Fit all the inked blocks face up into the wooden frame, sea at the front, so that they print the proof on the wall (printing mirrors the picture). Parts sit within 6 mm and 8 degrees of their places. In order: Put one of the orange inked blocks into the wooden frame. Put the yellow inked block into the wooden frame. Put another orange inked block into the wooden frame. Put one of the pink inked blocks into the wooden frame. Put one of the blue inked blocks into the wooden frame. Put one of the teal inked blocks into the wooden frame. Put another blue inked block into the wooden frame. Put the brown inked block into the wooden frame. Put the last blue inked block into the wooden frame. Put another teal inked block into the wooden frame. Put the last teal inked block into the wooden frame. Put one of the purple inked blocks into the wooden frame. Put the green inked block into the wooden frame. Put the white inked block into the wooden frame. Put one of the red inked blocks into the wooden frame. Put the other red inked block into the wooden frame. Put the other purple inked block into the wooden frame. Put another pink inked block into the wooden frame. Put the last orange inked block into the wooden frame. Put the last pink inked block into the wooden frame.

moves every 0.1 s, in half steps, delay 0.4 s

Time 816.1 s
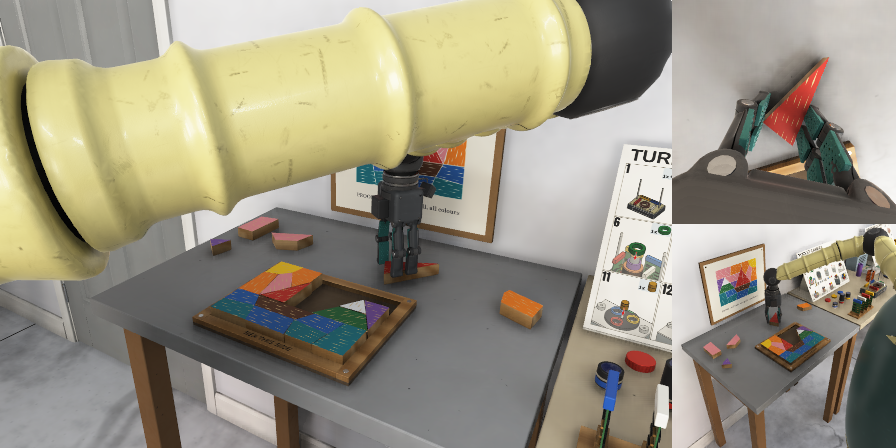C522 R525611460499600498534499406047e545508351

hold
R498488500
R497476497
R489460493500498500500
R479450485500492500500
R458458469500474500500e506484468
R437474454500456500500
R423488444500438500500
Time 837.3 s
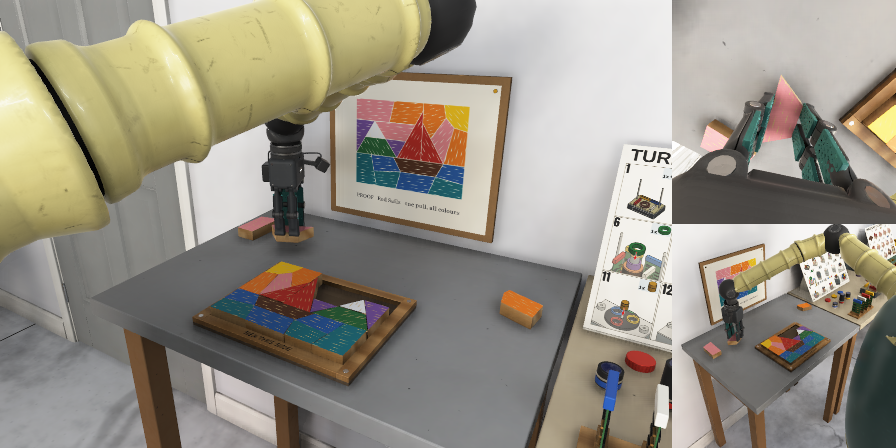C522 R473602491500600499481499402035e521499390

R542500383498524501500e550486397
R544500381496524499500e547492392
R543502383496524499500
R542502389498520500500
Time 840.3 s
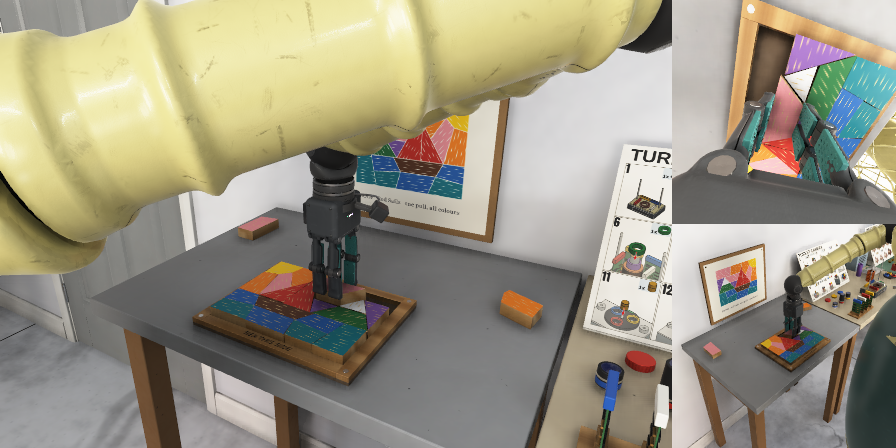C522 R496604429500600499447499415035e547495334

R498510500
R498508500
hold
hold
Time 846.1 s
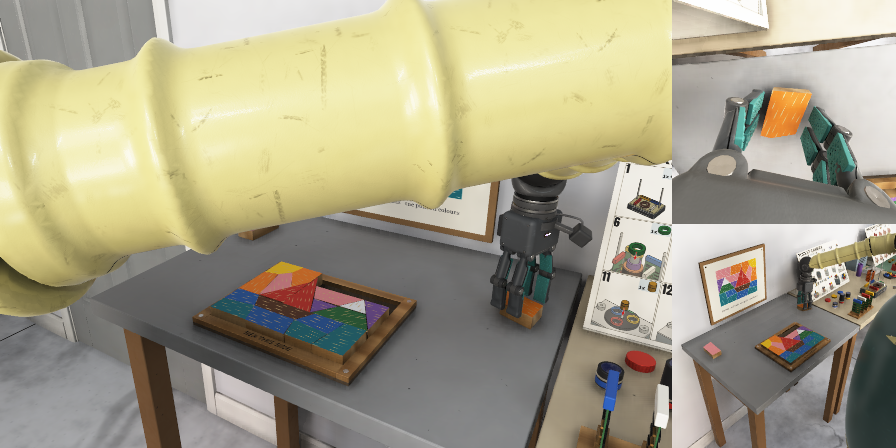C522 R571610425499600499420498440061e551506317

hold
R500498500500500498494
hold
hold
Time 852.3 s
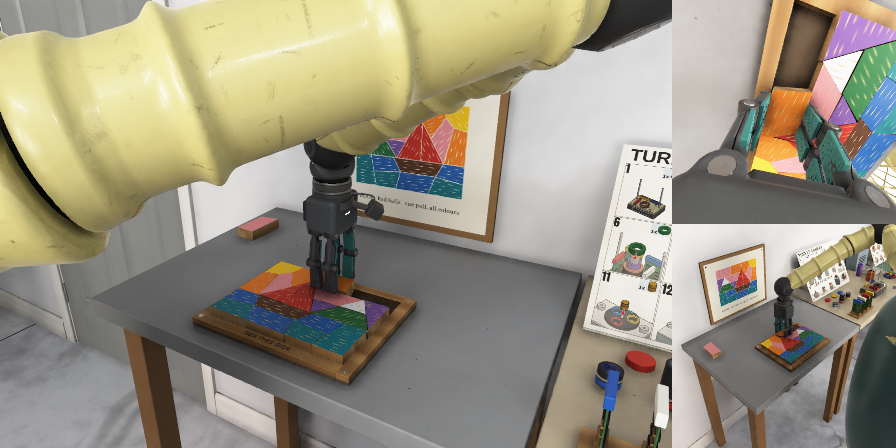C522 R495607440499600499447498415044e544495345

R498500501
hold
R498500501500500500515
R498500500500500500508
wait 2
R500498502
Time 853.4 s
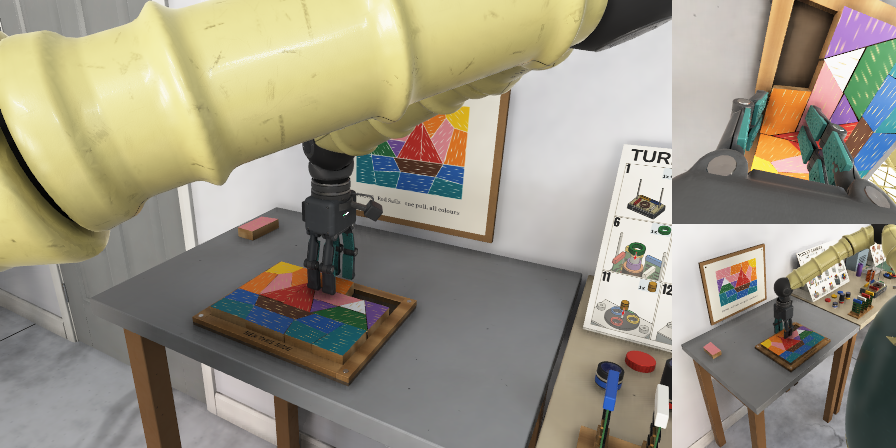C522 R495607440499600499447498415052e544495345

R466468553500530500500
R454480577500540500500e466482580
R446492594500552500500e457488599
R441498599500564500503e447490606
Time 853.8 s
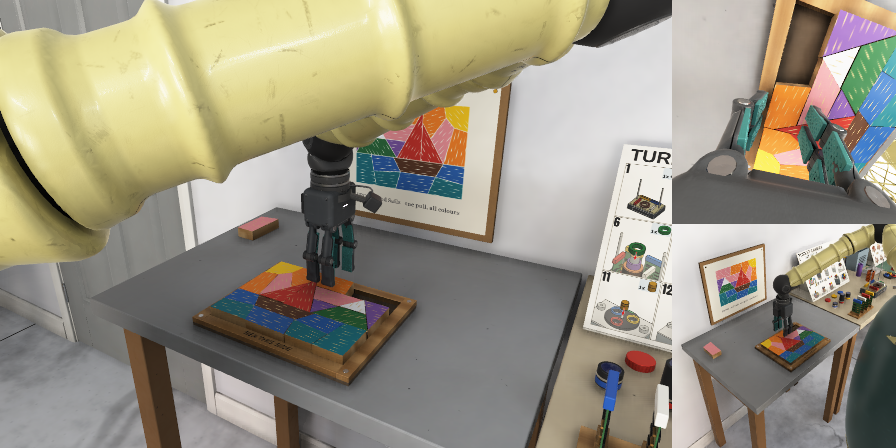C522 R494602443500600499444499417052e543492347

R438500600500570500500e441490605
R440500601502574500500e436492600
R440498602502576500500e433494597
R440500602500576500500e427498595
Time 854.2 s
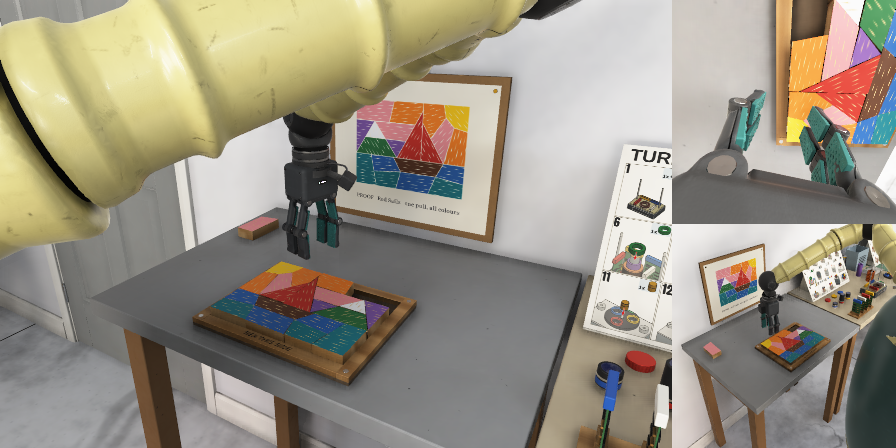C522 R482598463499600499416499447060e533489367

R442500601502572500500e424500590
R440500601502568499500e422504584
R446500594502560499500e425510576
R450504584502548500500e432514566
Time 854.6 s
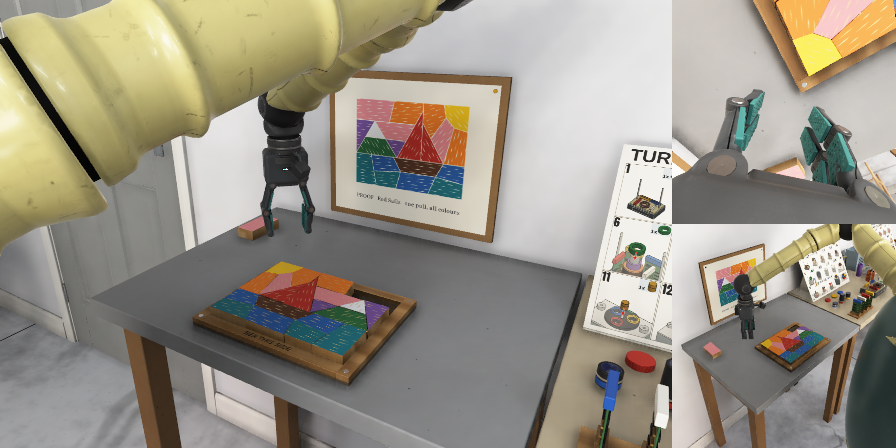C522 R468598485499600498400499501060e517488389

R460508570502536500500e443518554
R470512554502526499500e454520542
R482514533502514499500
R492512517502506500500
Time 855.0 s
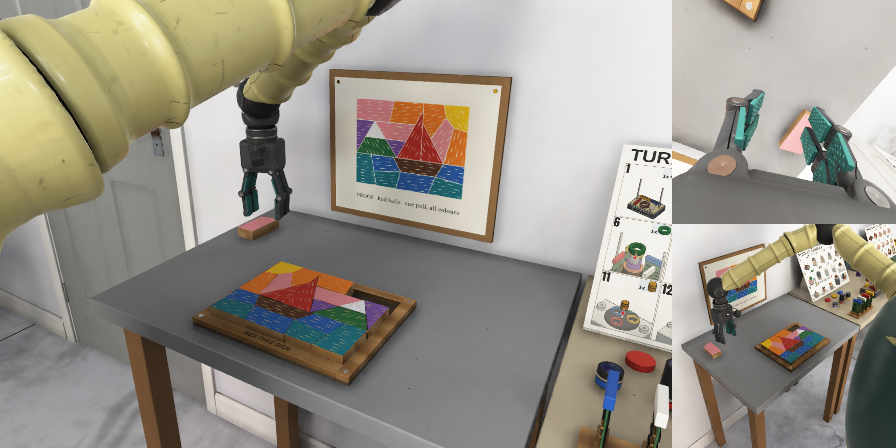C522 R457598504499600498409500541060e501490407

R499508506
hold
R500502500
hold
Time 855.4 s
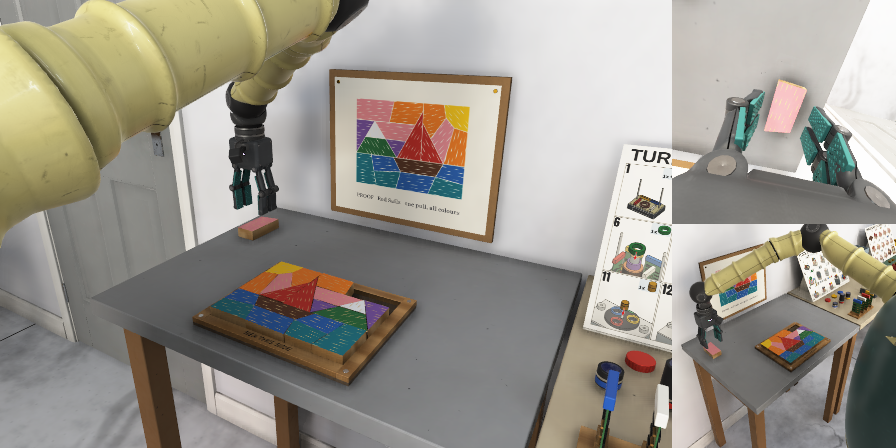C522 R451601514499600499417500556060e493494413

hold
R504510501
R508520502
R506528501
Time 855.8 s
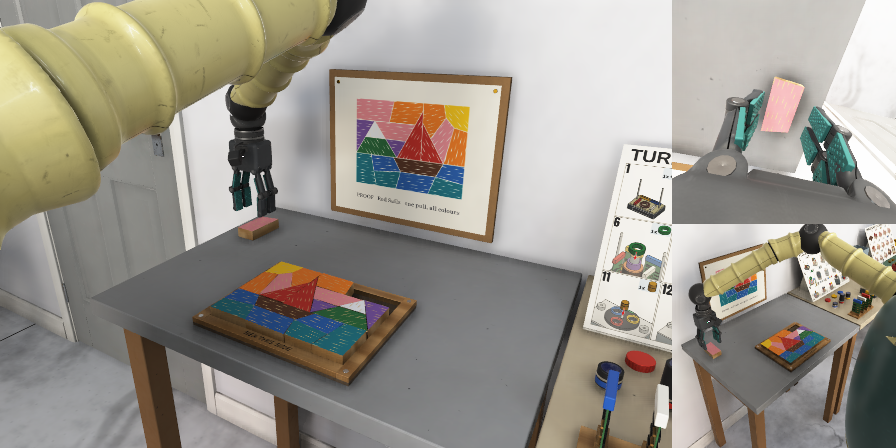C522 R451602515499600499417500556060e493494414

R502530500
R500526500
R500518500
hold
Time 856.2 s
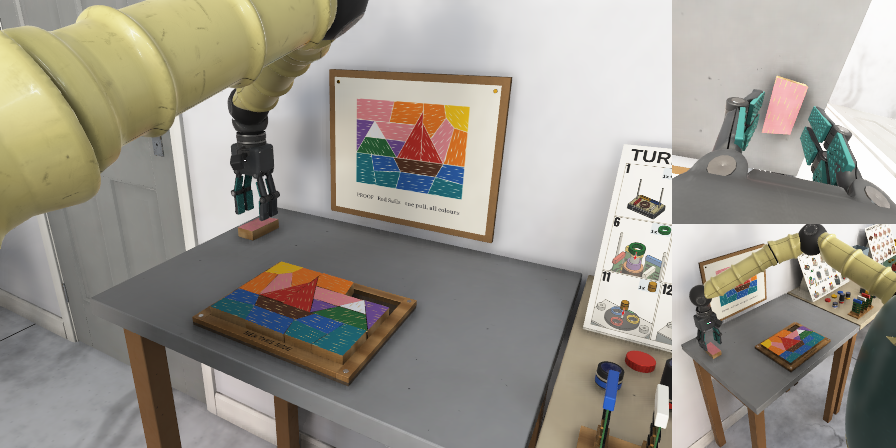C522 R452606515499600499417500556060e493496414

R500502500500500498478
hold
hold
hold
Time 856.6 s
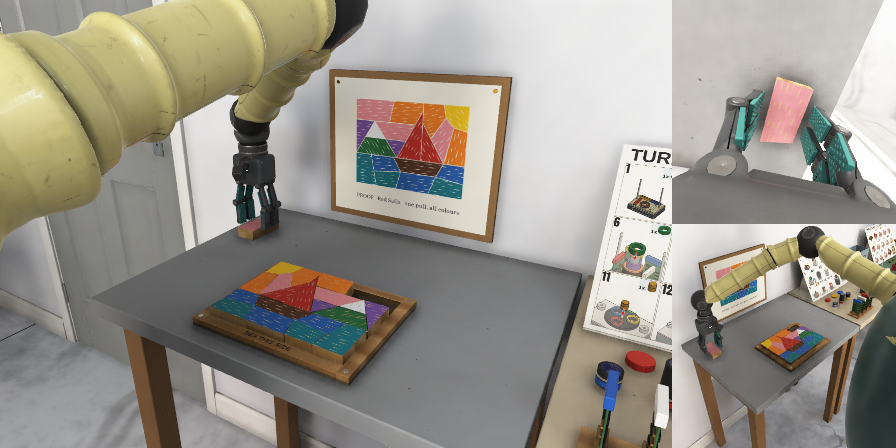C522 R452610515499600499417500556060e493498415

hold
hold
hold
hold
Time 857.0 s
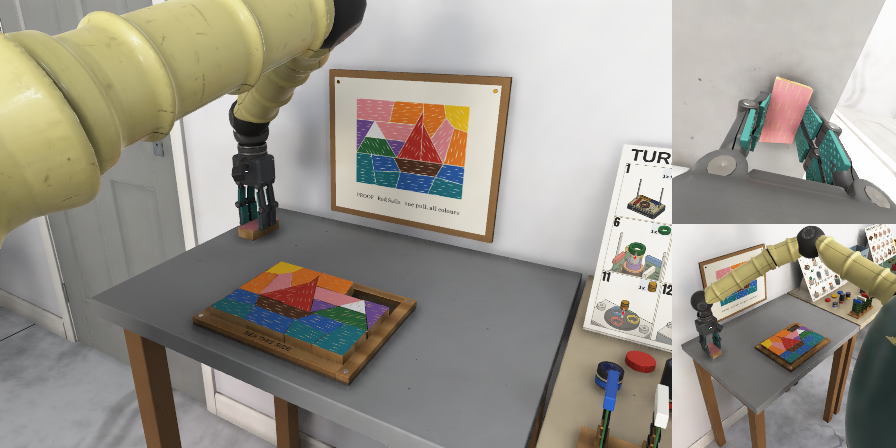C522 R452610515500600499417500556044e493498415

R498490500e505500497
R500476498500498500500
R507460489500496500500
R517448473500492500500
R536458447500480500500e549466450
R554476423498468501500e572478433
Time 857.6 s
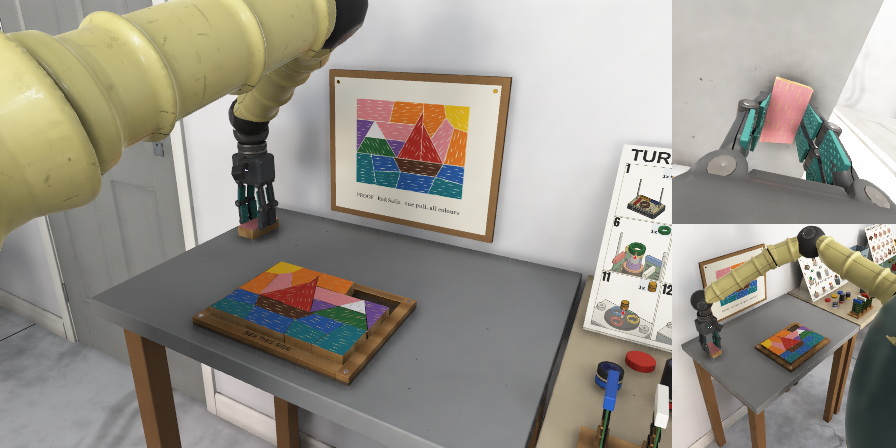C522 R453608515500600500417500556044e493497415

R566492407498456501500e581484423
R569498404498448500500e583488415
R568500401498442500500e579494413
R568500399498436500500e576500408
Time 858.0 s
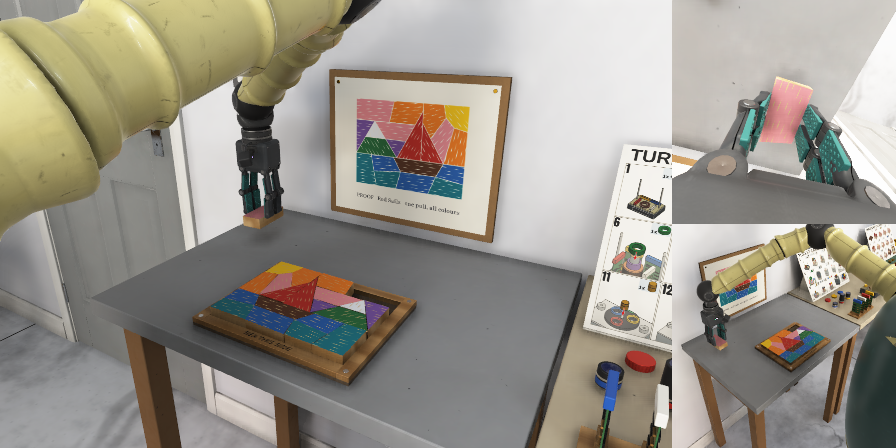C522 R460599504500600500410500543044e503490404

R570500400498434501500e574504403
R572500400498432501500e571506398
R570500402498432500500e564510399
R568500401498432500500e559512395
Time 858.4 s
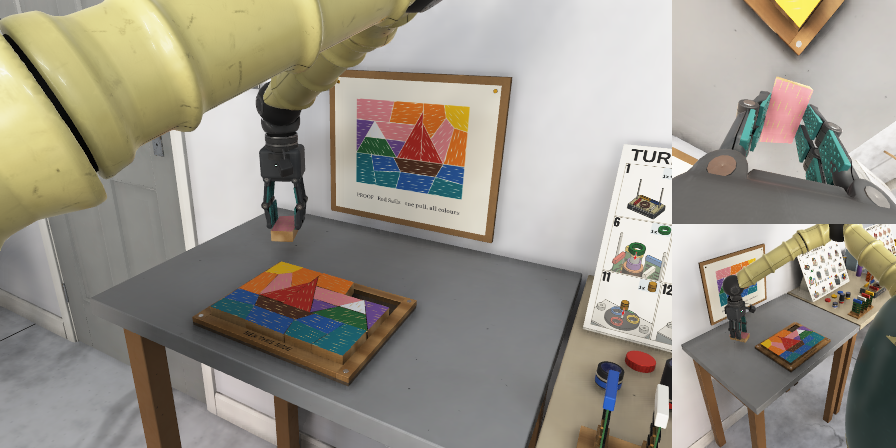C522 R475599483500600500400500500044e521488385

R568500401498436500500e554514392
R570500402498440500500e548516388
R567502405498448500500e539514392
R561502412498456500500e534520397
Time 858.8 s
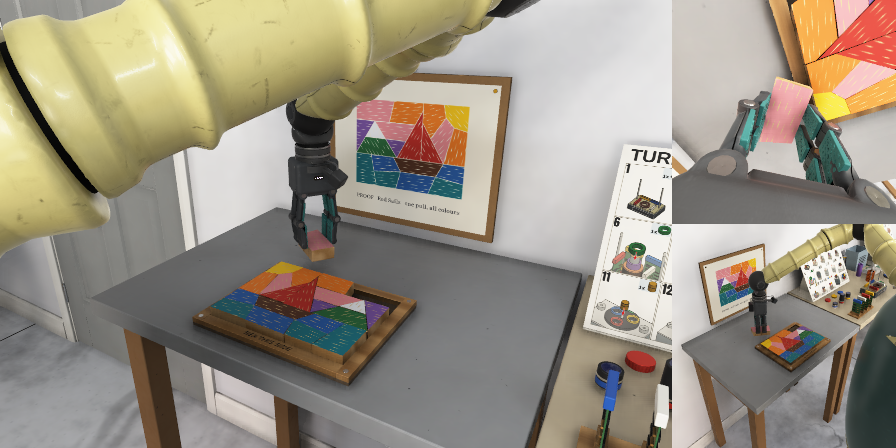C522 R492599458499600500416499446044e536490362

R551504426498468500500
R541508442498478500500
R525508465499488498500
R513504483
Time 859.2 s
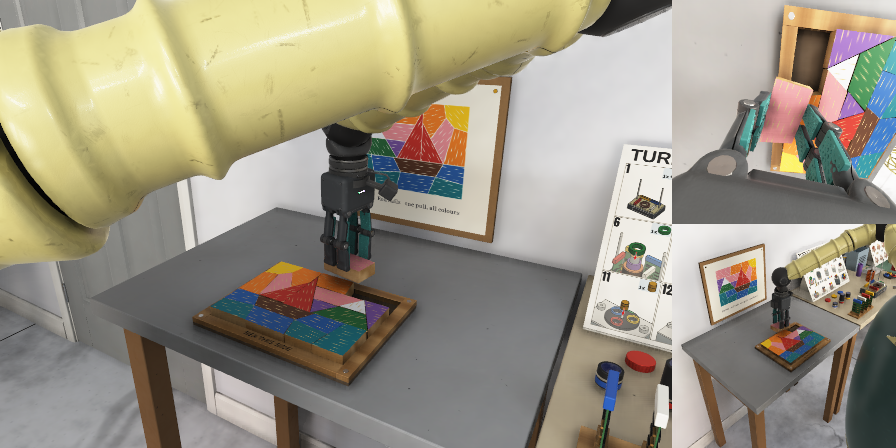C522 R506599438499600500441499419044e545494337

R504504493
R503502497
R503502497
hold
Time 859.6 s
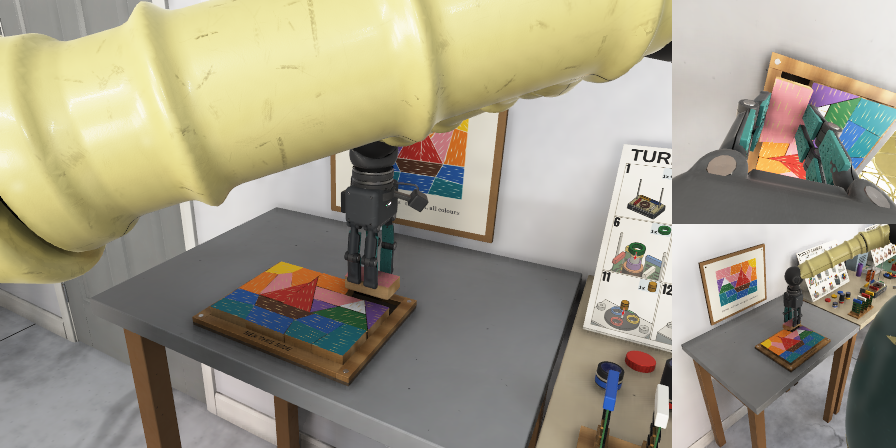C522 R511601432500600500448499415044e548496327

hold
hold
hold
R499500498500498500500
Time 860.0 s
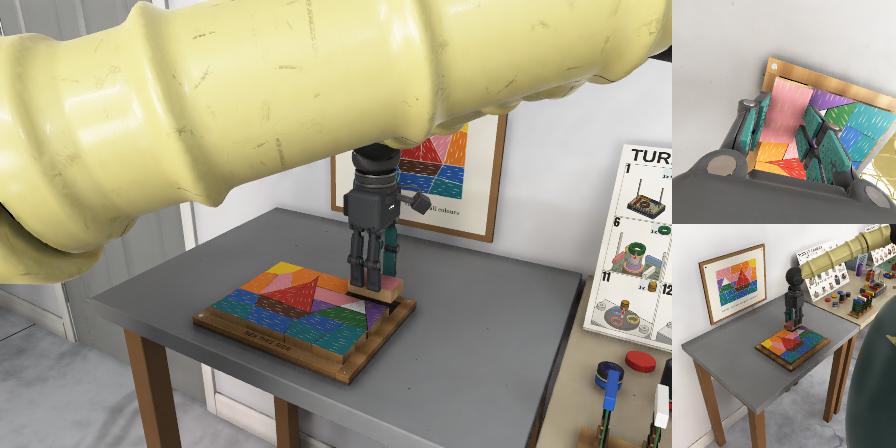C522 R512601431500600499448499415044e548496327

hold
R500502498
R500504500
R500506500
R498506500
R498506500
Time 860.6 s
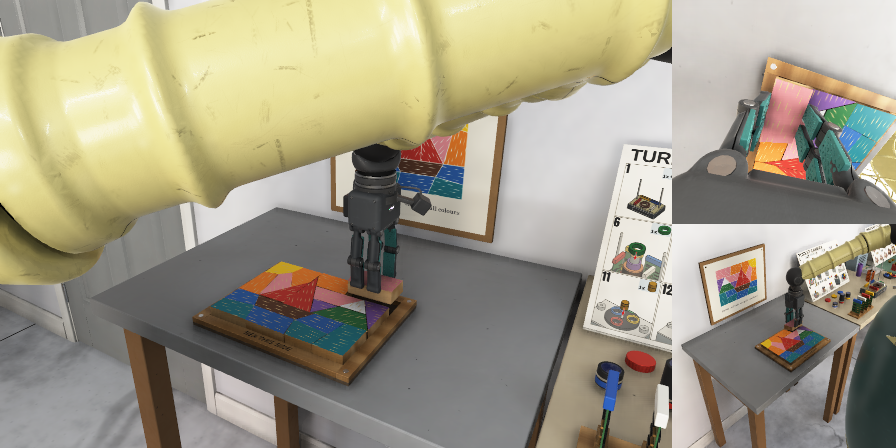C522 R512601431500600499448499414044e548496326

R496504499
R496504501
R494506500
R494506499
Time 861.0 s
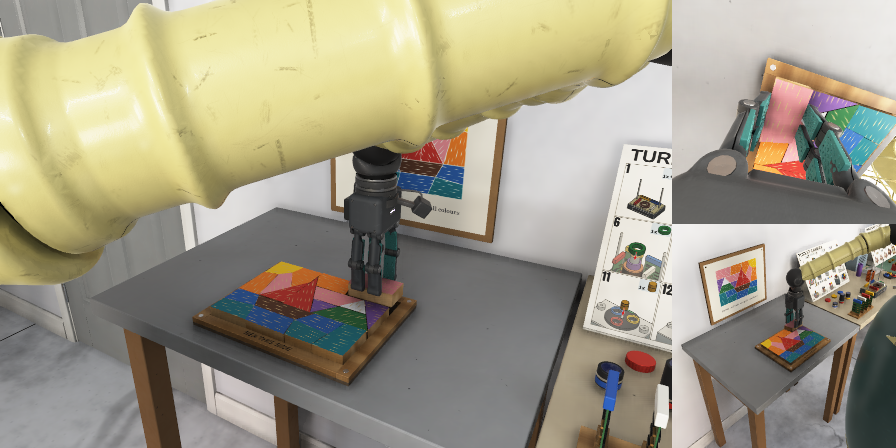C522 R512603430500600499448499414044e548497327

R496506499
R496506499e502508499
R498506500
R498506500
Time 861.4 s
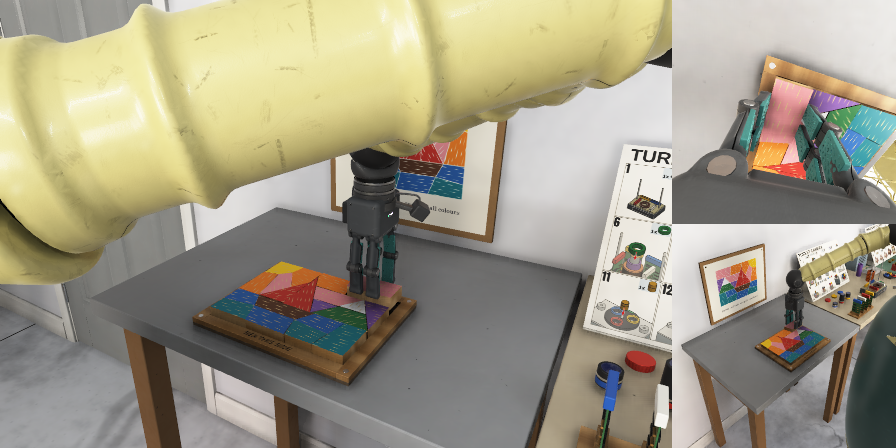C522 R511604430500600499448499414044e548497328

R500504502
R498504501
hold
hold
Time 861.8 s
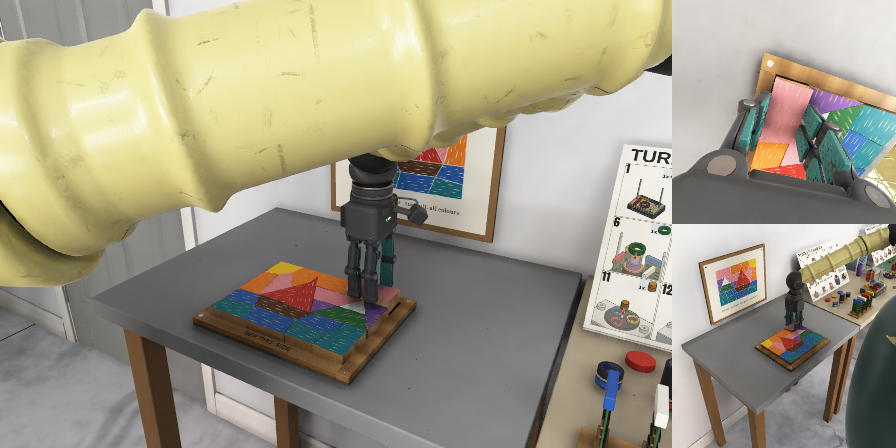C522 R511606430500600499448499414044e548498328

R500498500
hold
hold
R500498500
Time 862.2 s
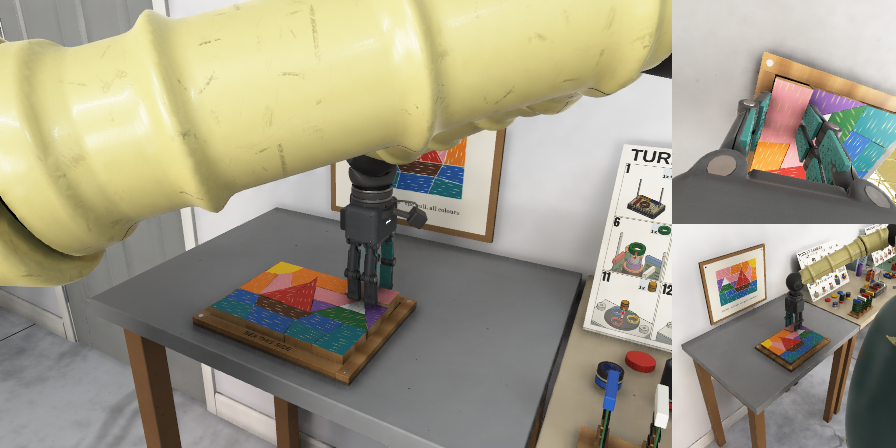C522 R511607430500600499448499414044e548498328

hold
hold
R500500500500502500515
R500500500500502500508
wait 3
R498492500
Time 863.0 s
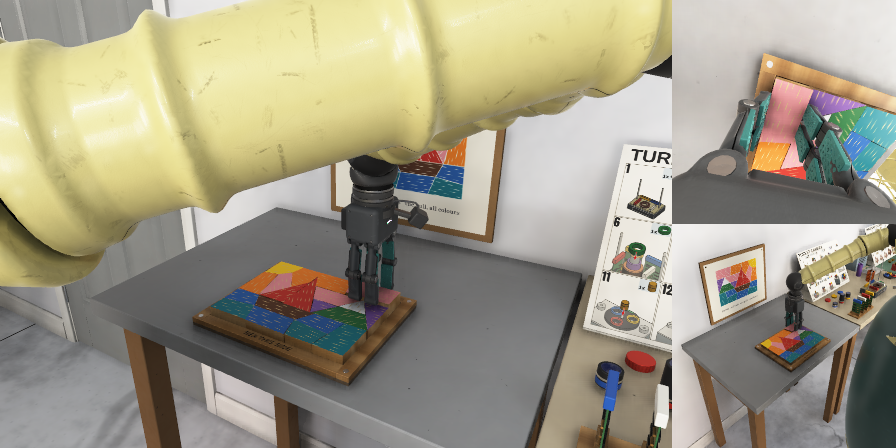C522 R511607430500600499448499415053e548498328

R498480500500500500520
R498462500
R492446498500500500540e498484483
R477432492500500500540e497480479
R458426486500500500520e495472480
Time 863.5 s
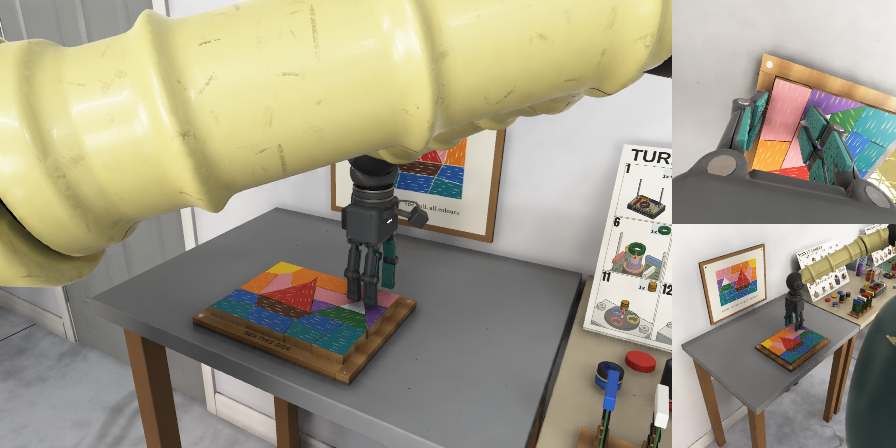C522 R511606430500600499448499415052e548497327

R437430478e491468485
R420442472e489466495
R415452471e490470500
R418456473e491472504
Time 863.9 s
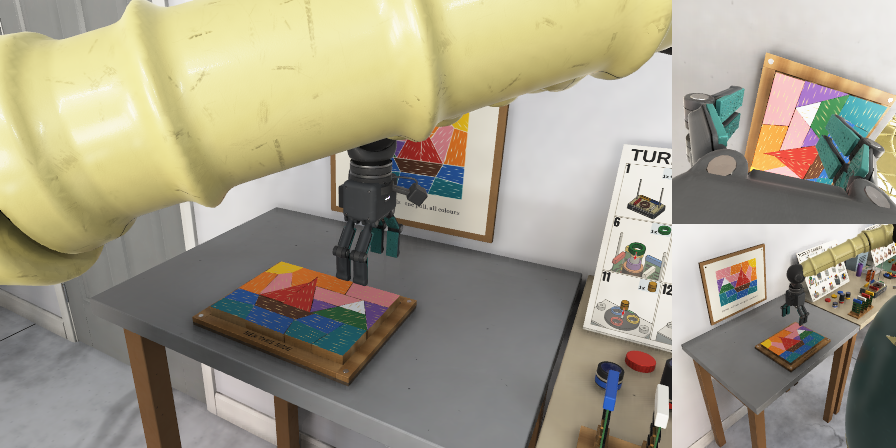C522 R508593429499600500448500415112e548492323

R432464477
R447472481
R464482487
R479490495
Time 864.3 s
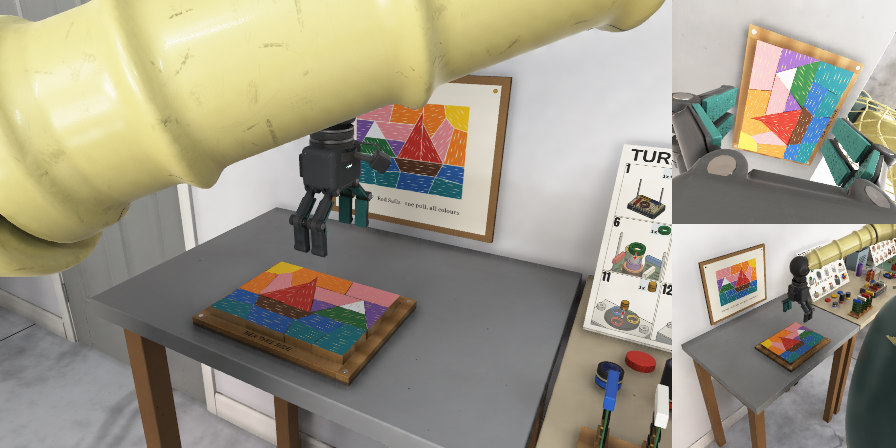C522 R491580423500600500448500415112e545486322

R490496498
R496498499
hold
hold
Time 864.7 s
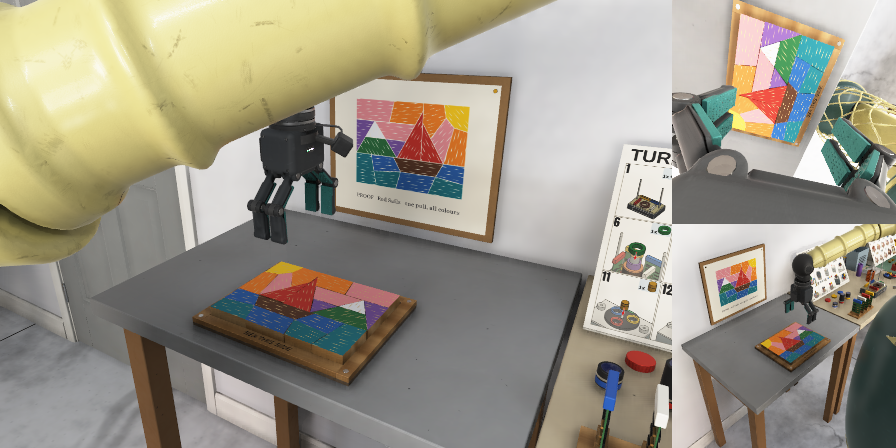C522 R481575419500600500448500415112e544482323

R498500501
hold
hold
hold
hold
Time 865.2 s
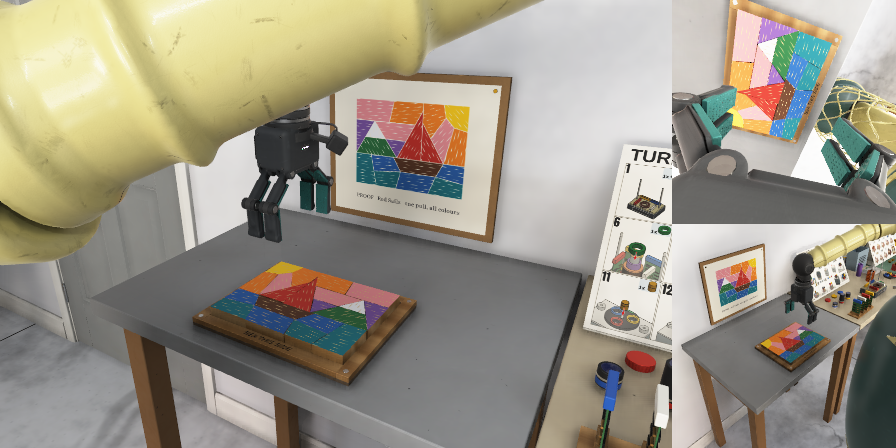C522 R481575419500600500448499415112e544482323

hold
hold
hold
hold
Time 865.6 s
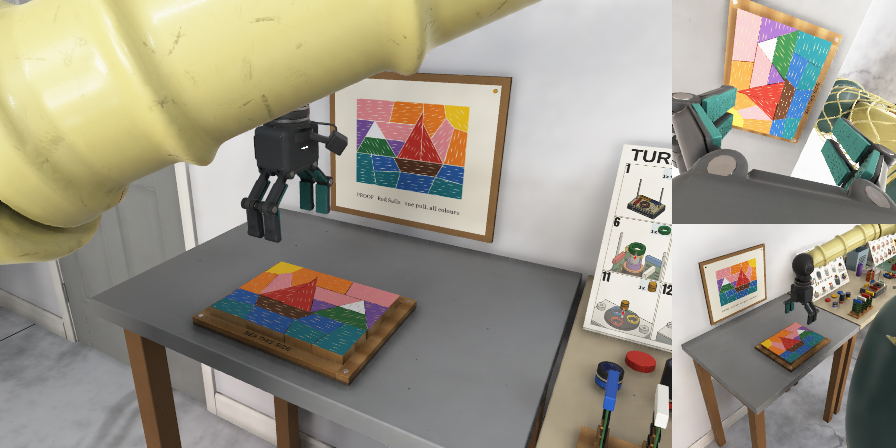C522 R480575419499600500448499415112e544482323

hold
hold
hold
hold
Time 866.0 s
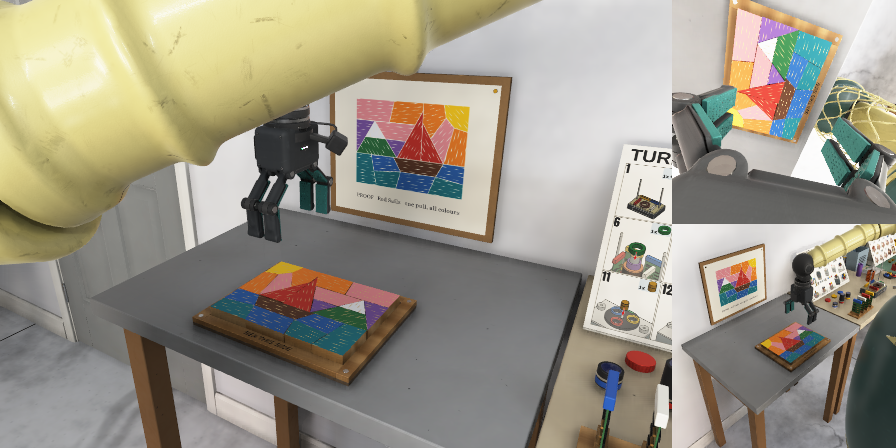C522 R480575419499600500448499415112e544482323

done
